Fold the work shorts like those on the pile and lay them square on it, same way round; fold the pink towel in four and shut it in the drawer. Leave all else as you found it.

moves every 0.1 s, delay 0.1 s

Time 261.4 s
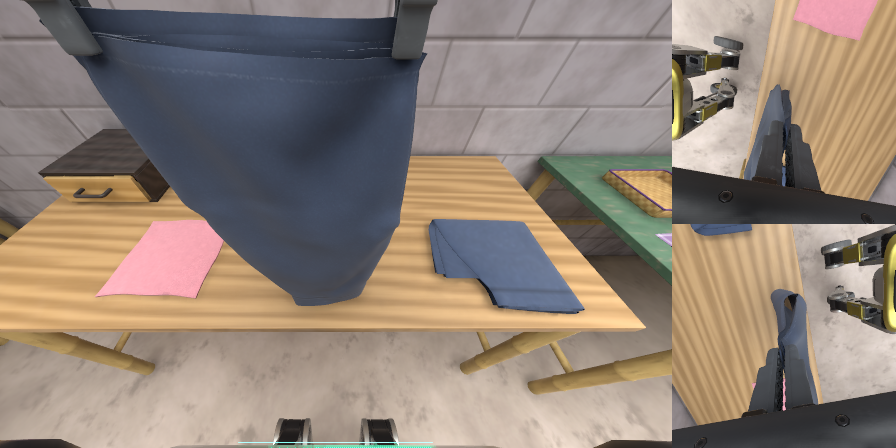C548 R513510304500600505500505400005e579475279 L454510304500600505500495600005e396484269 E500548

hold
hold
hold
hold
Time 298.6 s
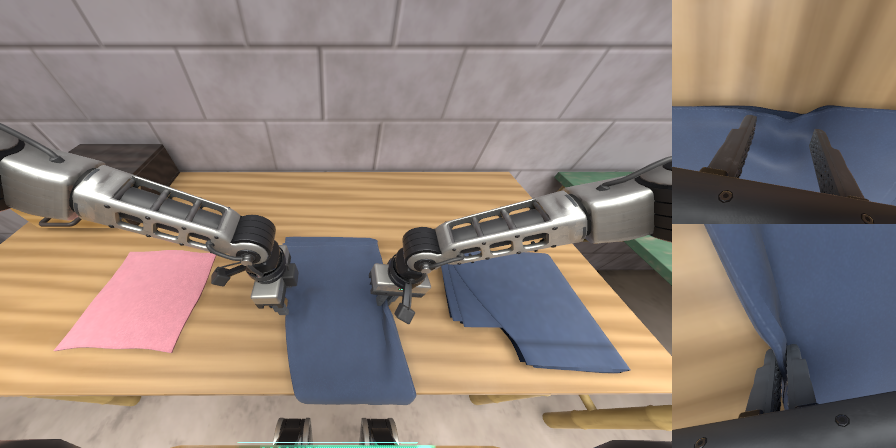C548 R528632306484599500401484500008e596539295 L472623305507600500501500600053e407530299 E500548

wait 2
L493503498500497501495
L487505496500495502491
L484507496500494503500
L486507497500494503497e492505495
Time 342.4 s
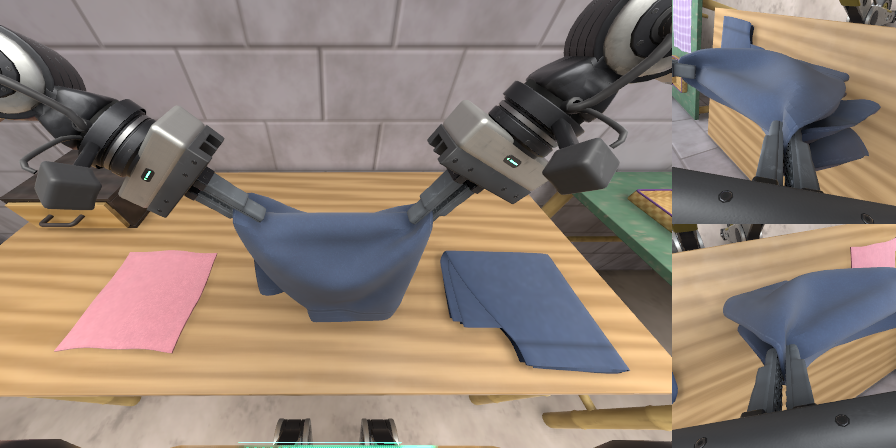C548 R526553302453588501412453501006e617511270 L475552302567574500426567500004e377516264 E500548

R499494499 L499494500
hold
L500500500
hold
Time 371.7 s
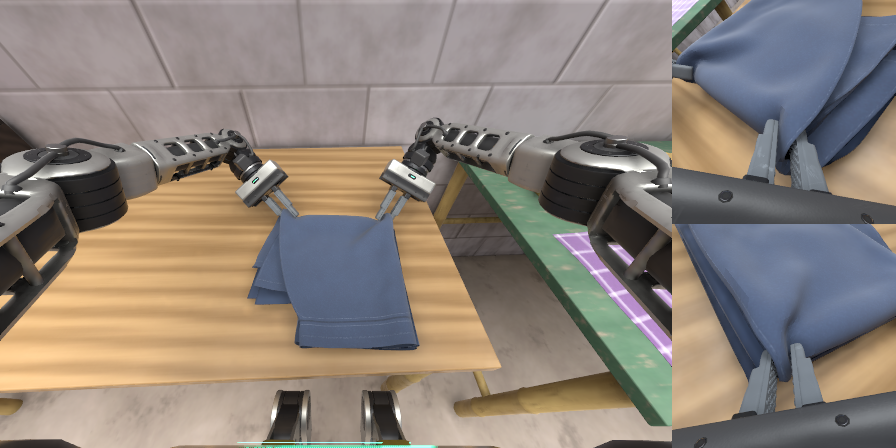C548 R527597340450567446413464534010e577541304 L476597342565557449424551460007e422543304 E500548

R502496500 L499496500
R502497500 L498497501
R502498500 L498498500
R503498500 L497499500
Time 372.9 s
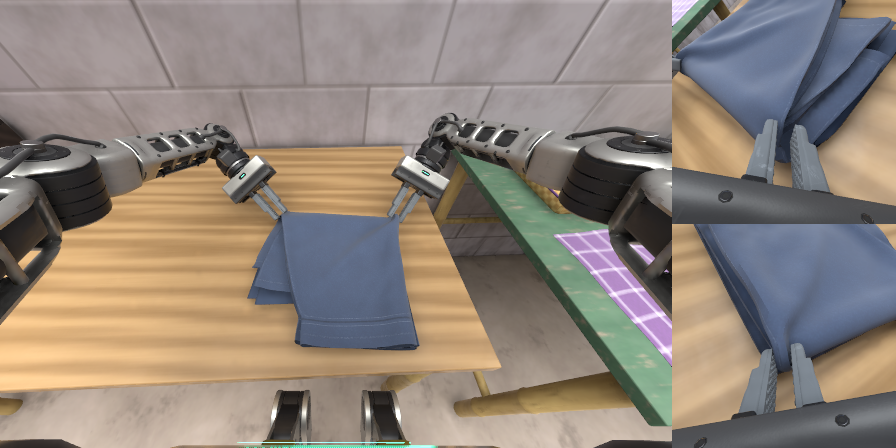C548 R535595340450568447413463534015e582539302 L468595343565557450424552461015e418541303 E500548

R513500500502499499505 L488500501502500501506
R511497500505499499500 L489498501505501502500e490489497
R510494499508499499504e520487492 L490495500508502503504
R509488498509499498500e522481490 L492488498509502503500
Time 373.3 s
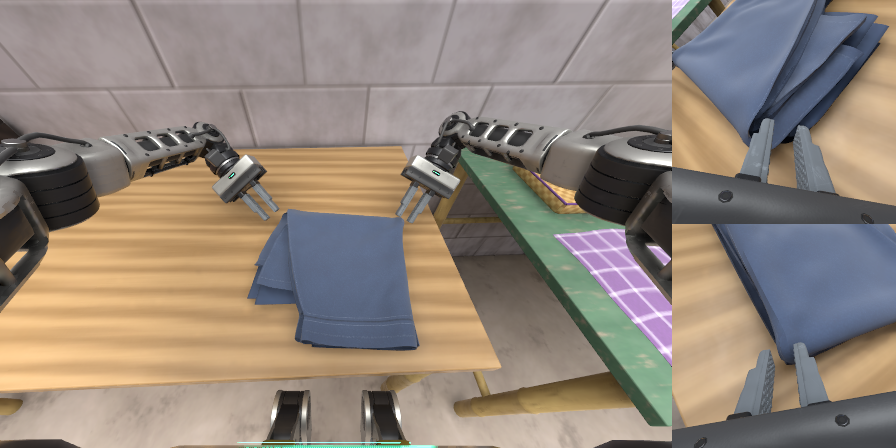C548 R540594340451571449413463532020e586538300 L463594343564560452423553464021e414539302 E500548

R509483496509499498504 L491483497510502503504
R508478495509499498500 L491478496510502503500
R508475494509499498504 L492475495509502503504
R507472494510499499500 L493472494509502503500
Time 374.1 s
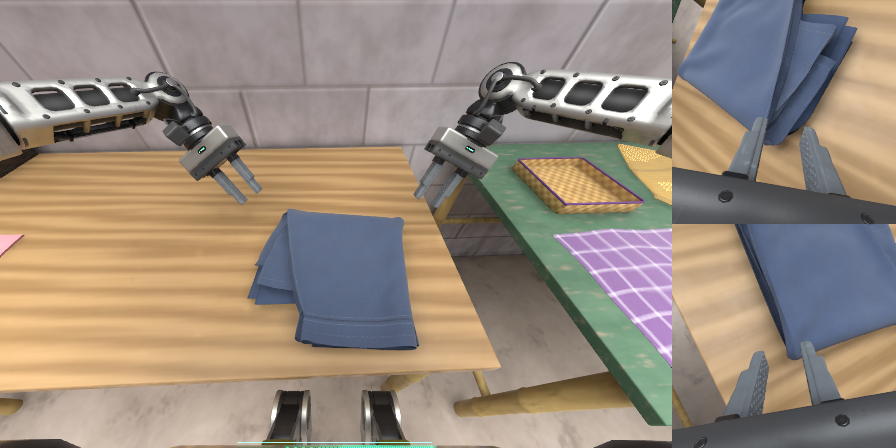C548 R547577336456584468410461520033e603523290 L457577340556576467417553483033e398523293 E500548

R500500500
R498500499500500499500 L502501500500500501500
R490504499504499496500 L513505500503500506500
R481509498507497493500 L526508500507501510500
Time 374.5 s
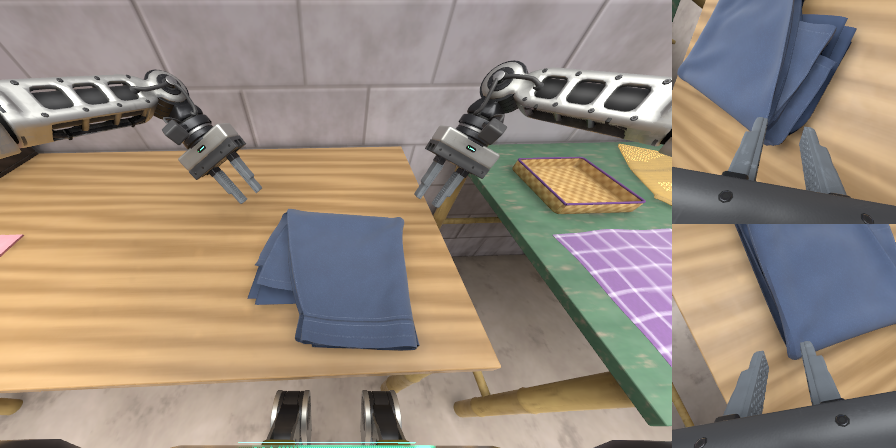C548 R546577336457584468410461520033e603523290 L457577340555576467417553483033e398523293 E500548

R477510498508497491500 L531510500509502513500
R478510498508497490497 L530510500509502514497
R480510498508497490500 L528510500508502513500
R482510499508497490500 L525509501508502513500
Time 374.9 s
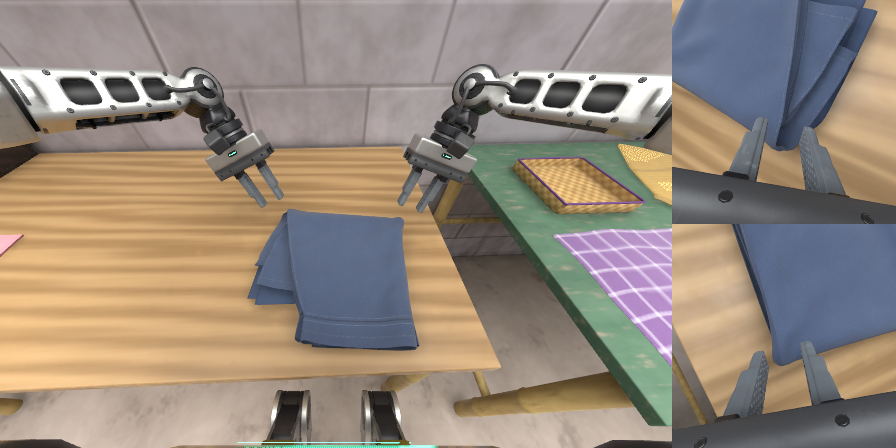C548 R538581335469592476405471513030e599521292 L468582340540588475408539490030e404519297 E500548

R484510500509498490500 L522510501509501513500
R485509500509498490500 L519509501509501513500e526484509
R488509499508497491500e484488507 L515509501509502513500
R492509500508497491497e485489506 L512509502509502514497
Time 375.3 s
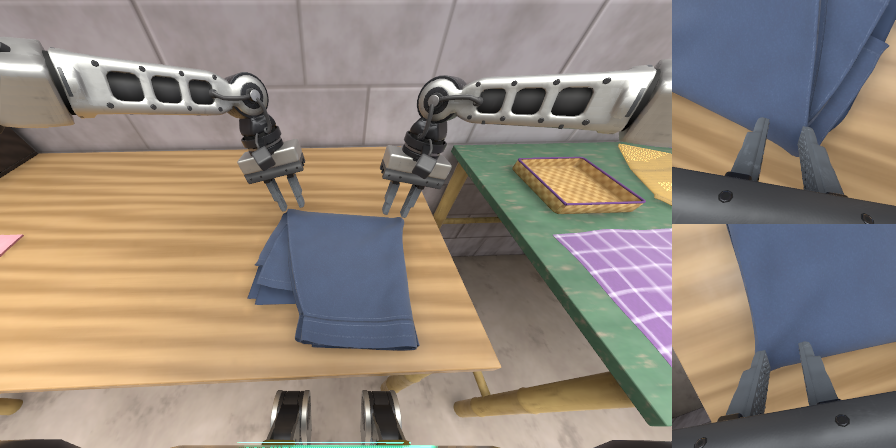C548 R531585335484598487401484506030e593518296 L478586340522597486402522496030e415513301 E500548

R495509501509497490497 L507509502509501514500
R498509501508498491500 L504508502508502512500
R499508501505499494500 L501508501505501507500
R500509501 L500509500502500503500
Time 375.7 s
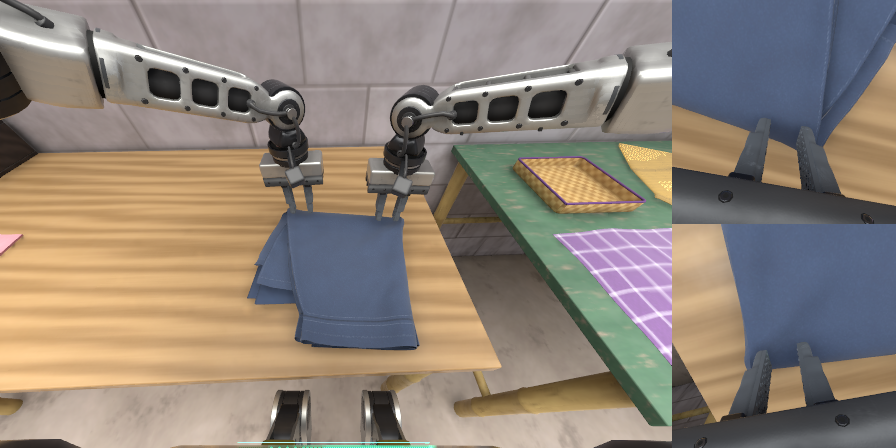C548 R528589335498600498400498501027e587514299 L482589341502600498400502500027e425508303 E500548

R500509500 L499509500
R500509500 L500509500
R500509500 L500508500
R500509500 L500509500
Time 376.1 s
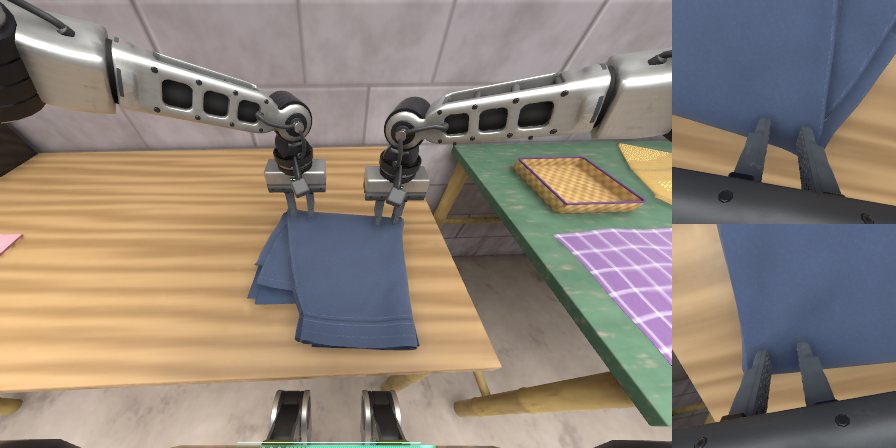C548 R528593335500600500400500501027e586515299 L482593341500600500400500500027e427509304 E500548

R500508500 L500509500
R500508500 L500508500
L500505500
R500502500
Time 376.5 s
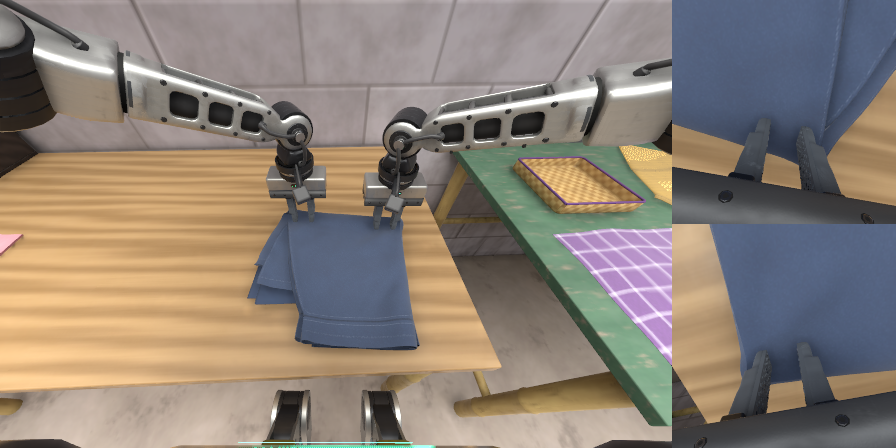C548 R528596335500600500400500501027e586517300 L482596341500600500400500500027e427511305 E500548

hold
hold
R498500500 L498500499
R496500500 L496500497
R495500500 L495500497
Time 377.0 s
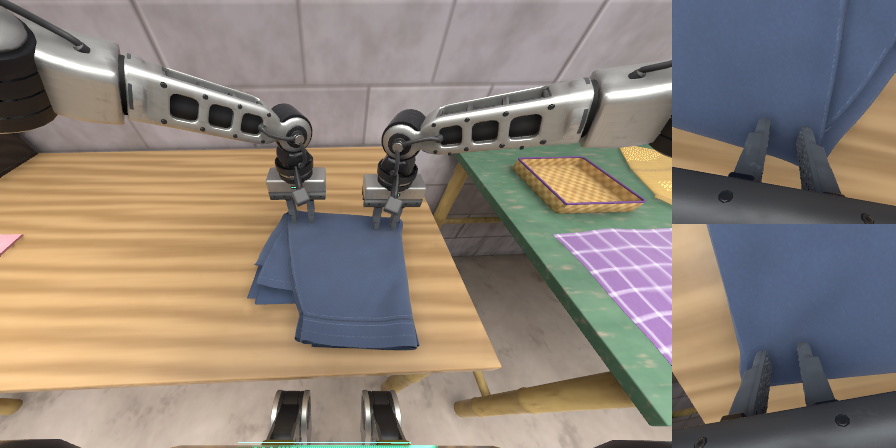C548 R527597335500600500400500501027e585517300 L481597341500600500400500500027e427511305 E500548

R494500500 L495500496
R494500500 L494500497
R495501500 L494500497
R495501500 L495501496
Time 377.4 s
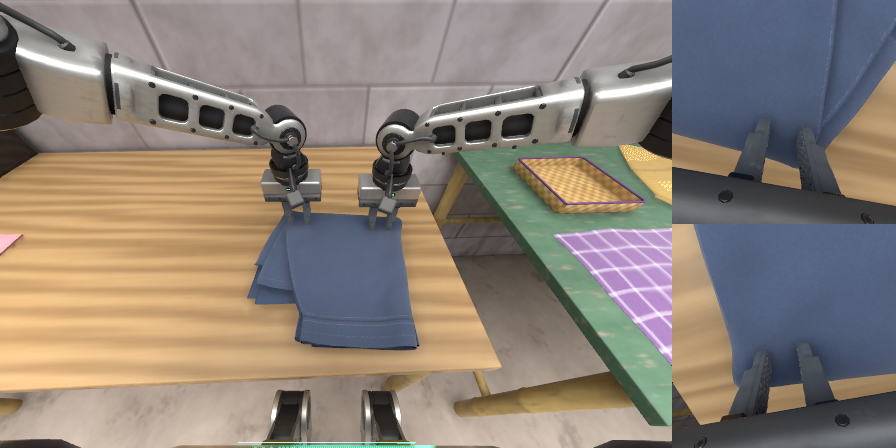C548 R525597335500600500400500501027e584517301 L479597339500600500400500500027e425510304 E500548

R494500501 L495500496
R494500501 L495500497
R495500500 L495500497
hold
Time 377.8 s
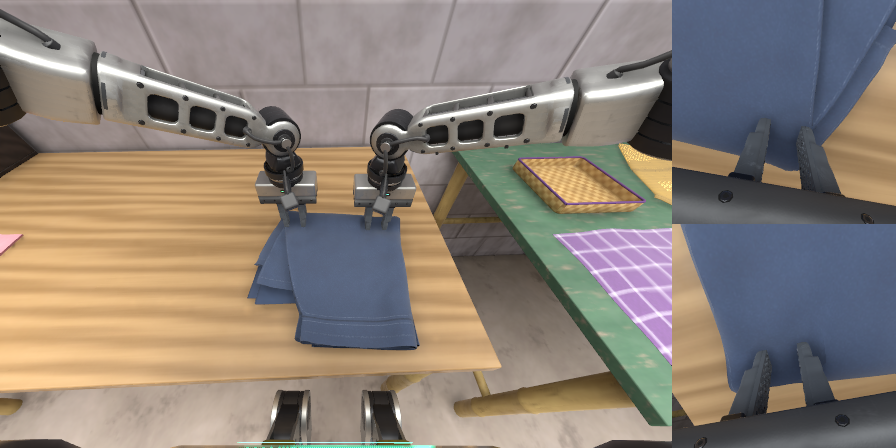C548 R523597336500600500400500501027e582517302 L477597338500600500400500500027e423510303 E500548

R499500500 L499500499
hold
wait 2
R500494500 L499493500
R501488499 L498486499
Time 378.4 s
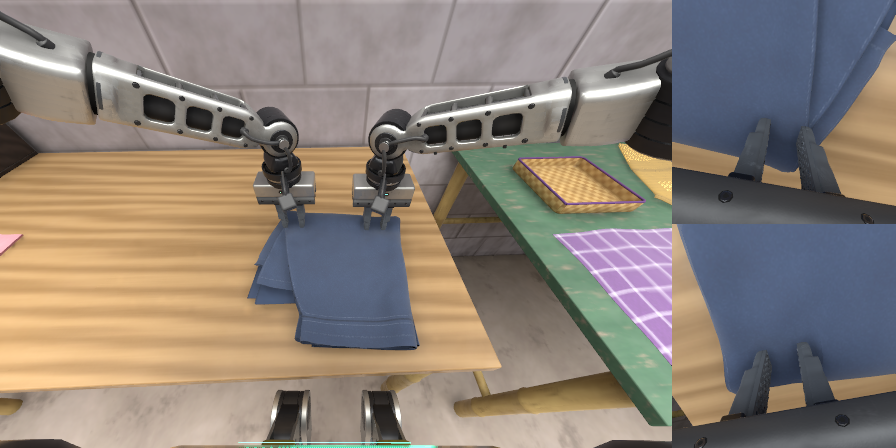C548 R523597336500600500400500501027e581517302 L476597337500600500400500500027e422509303 E500548

R501485499 L498484499
R501486499 L498488498500502500500
R502487499 L497494498500508500500
R503488498500500500503 L496497498500514500503
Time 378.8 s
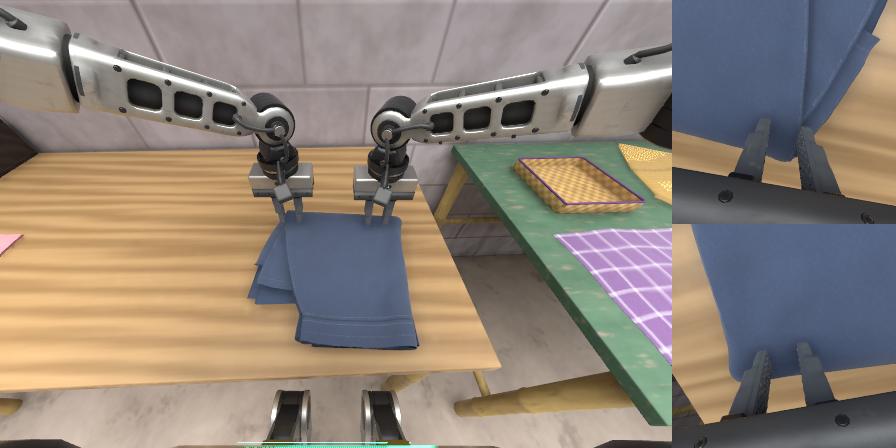C548 R523591335500600500400500501027e582515301 L475591337500600500400500502027e420507301 E500548

R503488497 L496499497500518500500
R503489497 L496499496500519500500
R504489497500501500500 L496499496500519500500
R504489496 L495499496500518500500e494498497
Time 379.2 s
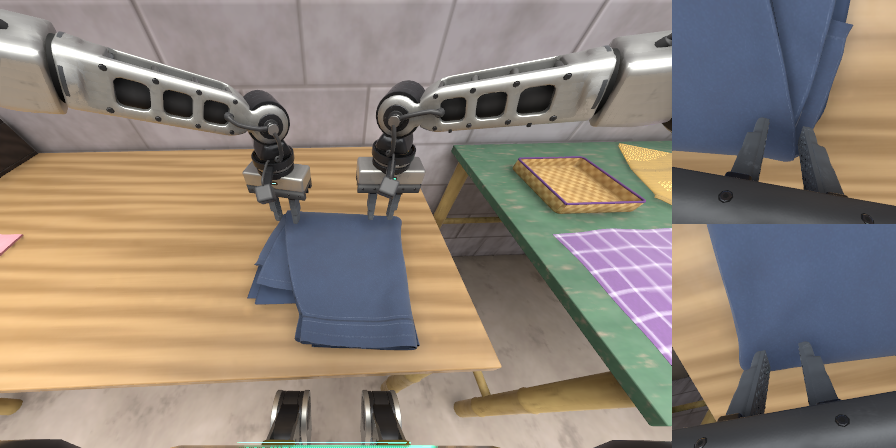C548 R524586334500600500400500501030e585512300 L474590336500600500403500525030e417507300 E500548

R505489495 L495500494500518500500
R505489495 L494499494500518500503
R506489495500501500500 L494499493500519500500
R506490494 L494500493500519500500
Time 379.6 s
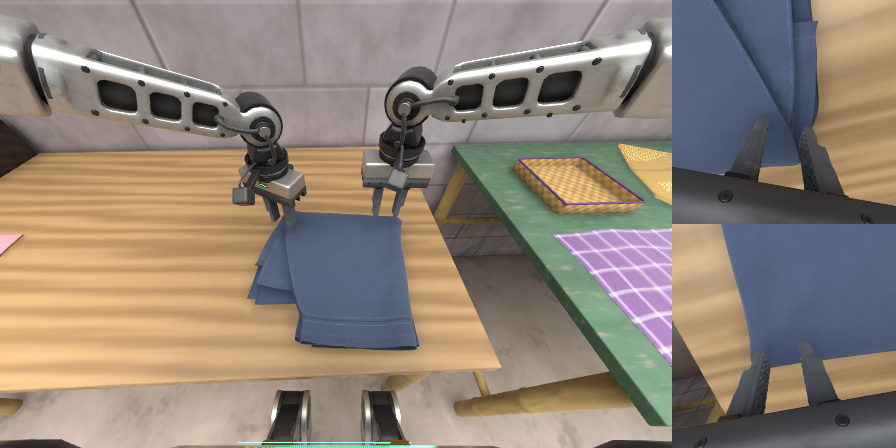C548 R526582332500600500400500502030e587510298 L472590333500600500414500550033e414507299 E500548

R507490494 L494500492500518501500
R507490494 L493500492500518501500
R508490493499501500500 L493499491500518500500
R509491492 L492499490500519500503
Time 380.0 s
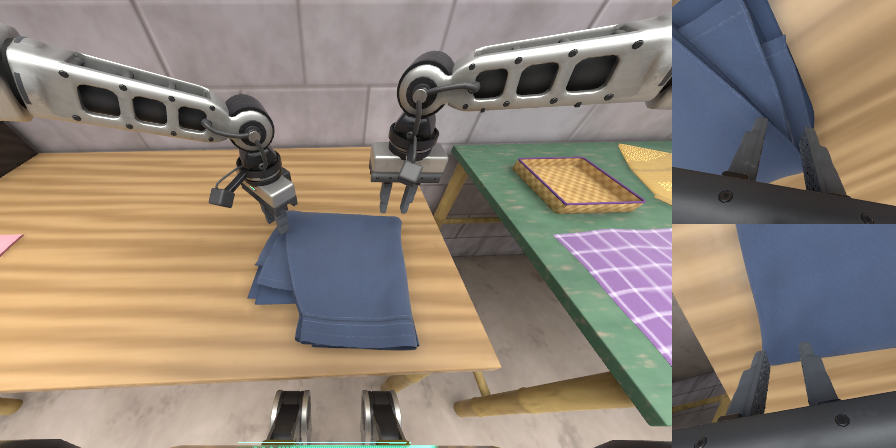C548 R529577330500600500400500503030e591508295 L469590330500600500431499572033e411507297 E500548

R509491492 L492499490500519500500
R509491492500501500503 L492500490499518500500
R509491491 L491500489499518500500e490498493
R510492491 L490500488500518500500
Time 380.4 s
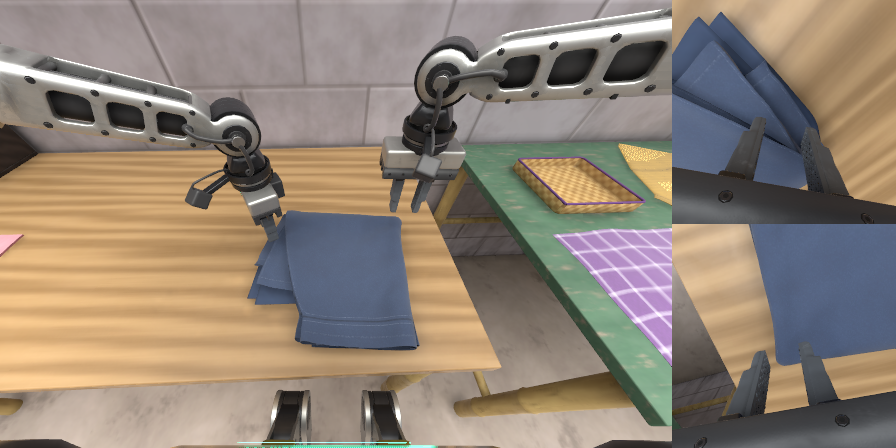C548 R533573326500600500400500504033e595506292 L465590326500600500453500588036e406508295 E500548

R511493490 L490500487500518500500
R512493490 L490500487500519500503
R512493490500501500500 L490500487500519500500
R512494489 L490500486500518500500
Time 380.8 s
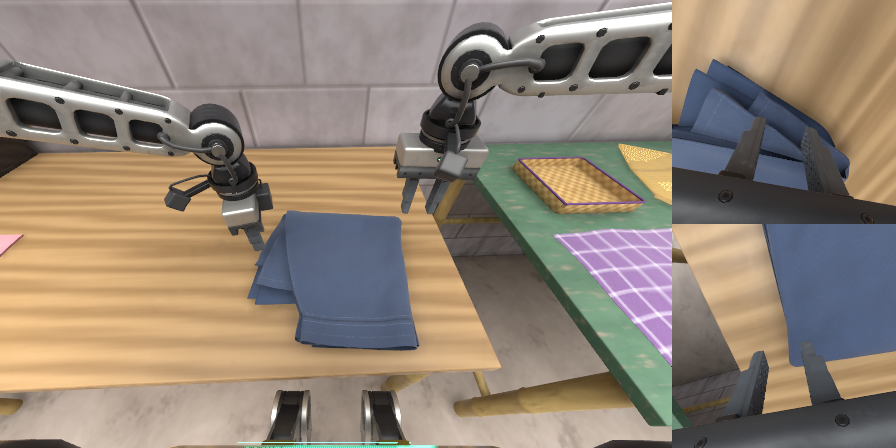C548 R537570322500600500400500504033e600505287 L461590320500600500479500598039e401508291 E500548

R512494489e511496488 L489500485500518500500
R512495489 L489500486500517501500
R507497493 L493500491500511501500
R503499497
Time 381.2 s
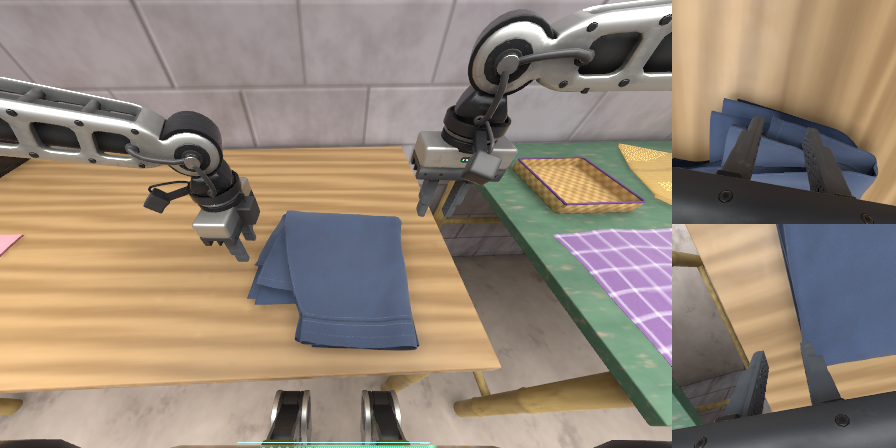C548 R542567317500600500400500505033e605504282 L457590315500600501506499600039e395509287 E500548

hold
R500500500
L501501500
L503506501501501500500
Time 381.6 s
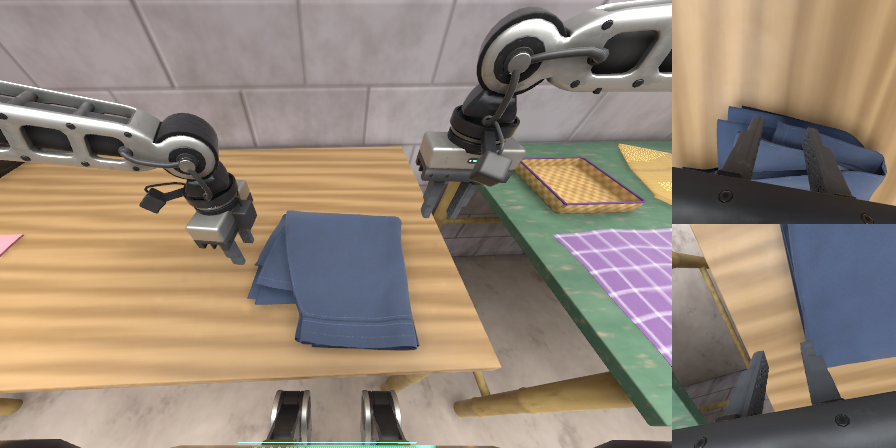C548 R543567317500600500400500505033e606504282 L456590314500600500509500600039e394509286 E500548

L506511502502502499500
L507513501502502499500
L506512501502502500500
L505510501502502500500
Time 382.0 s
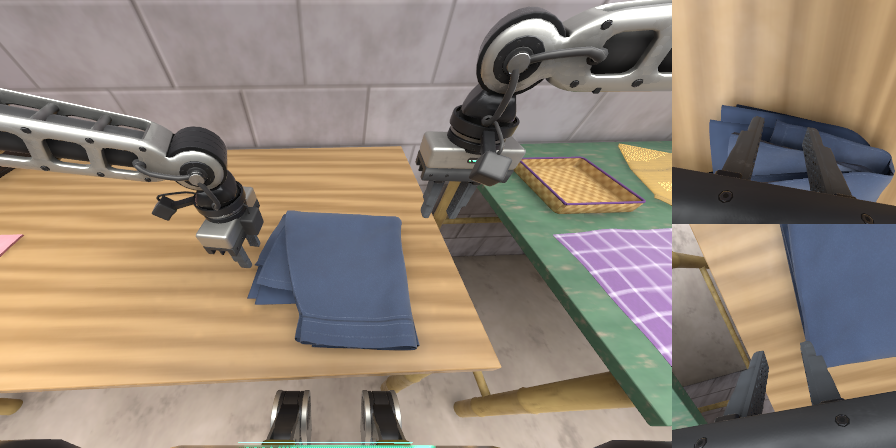C548 R543567317500600500400500505033e606504282 L458594314500600503512497599039e396510288 E500548

L503509501502502500500e505500504
L501508501
L500506501501501500500
L500506500
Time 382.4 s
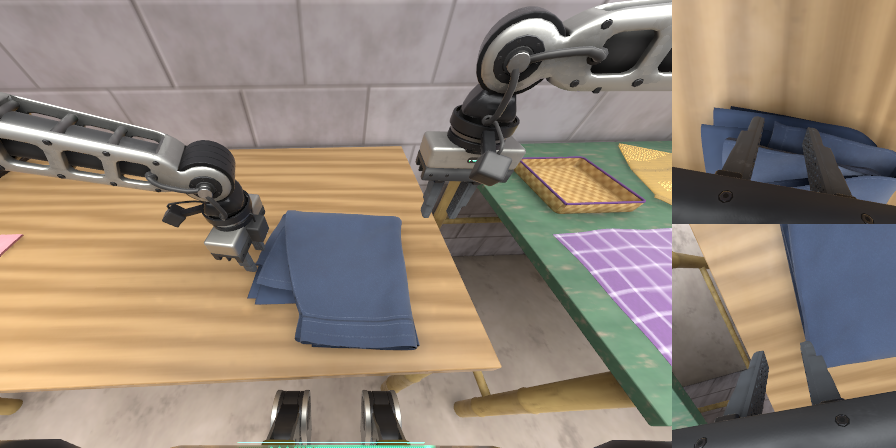C548 R543567317500600500400500505033e606504282 L459598315500600505514495599039e398511290 E500548

L500506500
L500505500
L500504500
L500503500
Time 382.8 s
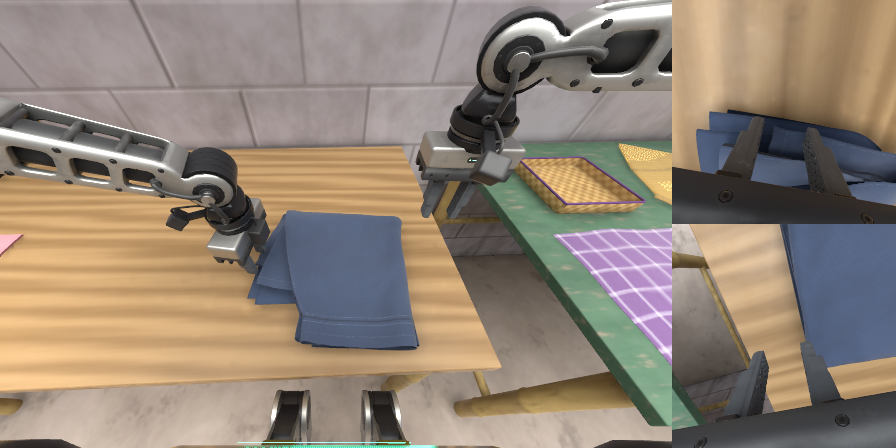C548 R543567317500600500400500505033e606504282 L459600315500600505515495599039e398512291 E500548

L500502500
hold
hold
L501501501500500500495
L502501502501500500490
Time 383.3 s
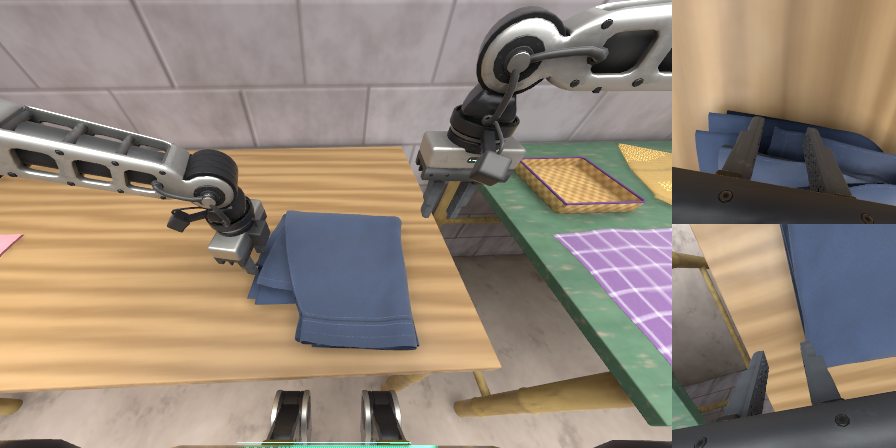C548 R543567317500600500400500505033e606504282 L459600315500600505515495599039e398513291 E500548

L502501503
L502501502501500499495
L501501503
L501501503502500499495
